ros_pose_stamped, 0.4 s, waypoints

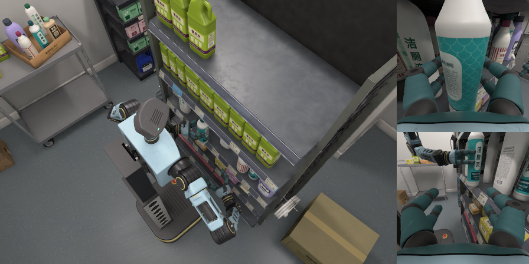R 258 -209 66, 23 97 1, 97 -23 0, 83, tips 18 -50 131, 19 49 131, -19 50 131, -19 -50 131. L 377 34 141, 76 -65 -1, -65 -76 0, 56, tips 18 36 130, 19 -37 131, -19 -36 131, -19 35 131. Base. Camera -140 -624 1655, 28 39 -88, 77 -63 -3
right_pose: {position: {x: 0.2585, y: -0.2086, z: 0.0661}, orientation: {x: -0.553, y: -0.436, z: -0.556, w: 0.441}}
right_gripper: {position: 0.0829}
right_thumb: {thumb_x: 0.0182, thumb_y: -0.0501, thumb_z: 0.1307}
right_index: {index_x: 0.0186, index_y: 0.0490, index_z: 0.1308}
right_middle: {middle_x: -0.0186, middle_y: 0.0496, middle_z: 0.1311}
right_ring: {ring_x: -0.0186, ring_y: -0.0499, ring_z: 0.1313}
left_pose: {position: {x: 0.3767, y: 0.0336, z: 0.1412}, orientation: {x: 0.666, y: -0.244, z: 0.661, w: 0.246}}
left_gripper: {position: 0.0558}
left_thumb: {thumb_x: 0.0184, thumb_y: 0.0355, thumb_z: 0.1304}
left_index: {index_x: 0.0186, index_y: -0.0365, index_z: 0.1312}
left_middle: {middle_x: -0.0186, middle_y: -0.0364, middle_z: 0.1310}
left_ring: {ring_x: -0.0186, ring_y: 0.0355, ring_z: 0.1312}
base: {forward: 0.0000, left: 0.0000, turn_left: 0.000}

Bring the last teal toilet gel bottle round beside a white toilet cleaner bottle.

right_pose: {position: {x: 0.2694, y: -0.2111, z: 0.0655}, orientation: {x: -0.551, y: -0.444, z: -0.551, w: 0.443}}
right_gripper: {position: 0.0838}
right_thumb: {thumb_x: 0.0182, thumb_y: -0.0505, thumb_z: 0.1305}
right_index: {index_x: 0.0186, index_y: 0.0498, index_z: 0.1305}
right_middle: {middle_x: -0.0186, middle_y: 0.0498, middle_z: 0.1308}
right_ring: {ring_x: -0.0186, ring_y: -0.0501, ring_z: 0.1311}
left_pose: {position: {x: 0.3177, y: -0.0687, z: 0.1412}, orientation: {x: 0.599, y: -0.379, z: 0.594, w: 0.381}}
left_gripper: {position: 0.0411}
left_thumb: {thumb_x: 0.0185, thumb_y: 0.0115, thumb_z: 0.1243}
left_index: {index_x: 0.0186, index_y: -0.0007, index_z: 0.1204}
left_middle: {middle_x: -0.0186, middle_y: -0.0026, middle_z: 0.1206}
left_ring: {ring_x: -0.0186, ring_y: 0.0020, ring_z: 0.1207}
base: {forward: 0.0000, left: 0.0001, turn_left: 0.000}
